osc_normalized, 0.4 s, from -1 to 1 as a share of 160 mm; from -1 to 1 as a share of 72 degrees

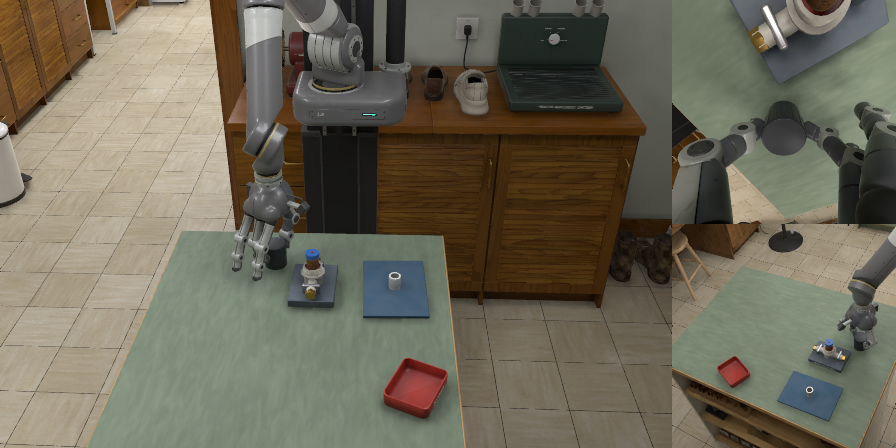R 515 -117 51, -1 0 -100, 84 -54 -1, 44, tips 0 -35 175, 30 94 176, 0 32 178, -30 95 176. Camera 1872 132 996, -84 -7 -54, -6 100 -2

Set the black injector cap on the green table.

[-0.002, -0.004, -0.039, 0.000, 0.000, 0.000, 0.61, 0.000, 0.000, 0.000, 0.000, 0.000, 0.000, 0.000, 0.000, 0.000, 0.000, 0.000, 0.000]
